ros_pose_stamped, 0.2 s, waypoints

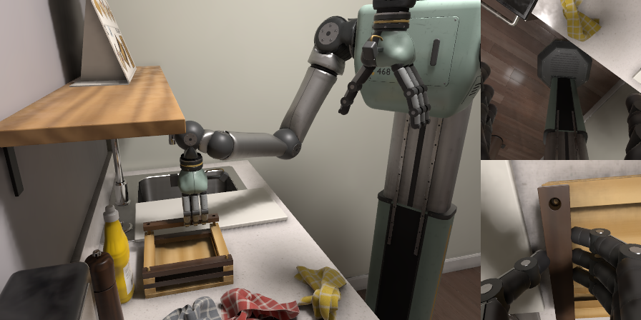R 553 -354 998, 1 0 -100, 51 86 0, 18, tips 0 -19 144, 23 17 146, 0 17 146, -23 17 146. L 406 63 1327, 0 0 -100, 0 -100 0, 126, tips 0 76 145, 23 -74 147, 0 -74 147, -23 -74 147. Base. Camera 1057 343 1465, -66 -67 -33, -71 70 -1
right_pose: {position: {x: 0.5527, y: -0.3540, z: 0.9976}, orientation: {x: 0.266, y: 0.964, z: 0.001, w: 0.002}}
right_gripper: {position: 0.0180}
right_thumb: {thumb_x: 0.0000, thumb_y: -0.0191, thumb_z: 0.1442}
right_index: {index_x: 0.0230, index_y: 0.0166, index_z: 0.1462}
right_middle: {middle_x: 0.0000, middle_y: 0.0166, middle_z: 0.1463}
right_ring: {ring_x: -0.0230, ring_y: 0.0166, ring_z: 0.1463}
left_pose: {position: {x: 0.4060, y: 0.0631, z: 1.3269}, orientation: {x: -1.000, y: 0.000, z: 0.001, w: 0.001}}
left_gripper: {position: 0.1261}
left_thumb: {thumb_x: 0.0000, thumb_y: 0.0758, thumb_z: 0.1449}
left_index: {index_x: 0.0230, index_y: -0.0741, index_z: 0.1465}
left_middle: {middle_x: 0.0000, middle_y: -0.0741, middle_z: 0.1465}
left_ring: {ring_x: -0.0230, ring_y: -0.0741, ring_z: 0.1465}
base: {forward: 0.0000, left: 0.0000, turn_left: 0.000}

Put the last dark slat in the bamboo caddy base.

right_pose: {position: {x: 0.5530, y: -0.3534, z: 0.9919}, orientation: {x: 0.266, y: 0.964, z: 0.001, w: 0.003}}
right_gripper: {position: 0.0037}
right_thumb: {thumb_x: 0.0000, thumb_y: 0.0069, thumb_z: 0.1317}
right_index: {index_x: 0.0230, index_y: 0.0025, index_z: 0.1412}
right_middle: {middle_x: 0.0000, middle_y: 0.0017, middle_z: 0.1404}
right_ring: {ring_x: -0.0230, ring_y: 0.0024, ring_z: 0.1412}
left_pose: {position: {x: 0.4060, y: 0.0630, z: 1.3269}, orientation: {x: -1.000, y: 0.000, z: 0.001, w: 0.001}}
base: {forward: 0.0004, left: -0.0008, turn_left: 0.001}
